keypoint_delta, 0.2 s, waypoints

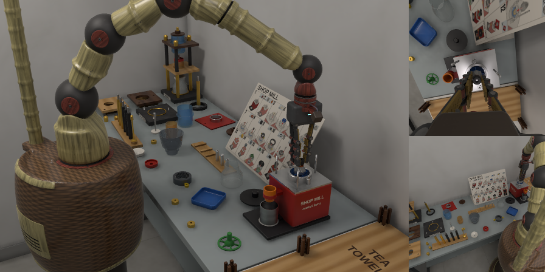R 282 695 1300, 0 100 0, 95 0 30, 22. Camera 907, -1 43 90, 100 2 0

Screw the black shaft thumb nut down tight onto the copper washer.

R499500499505499519496500480
